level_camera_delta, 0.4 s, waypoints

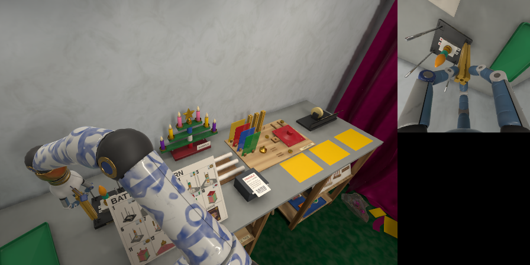R -434 637 390, -8 98 16, -89 0 -46, 23, tips 0 -19 146, 17 10 146, -17 10 146. Base. Camera 858, 0 65 76, 100 0 0

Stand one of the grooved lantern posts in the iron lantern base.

R500541500500501500485t500506498i490494495m510495496 B500500500
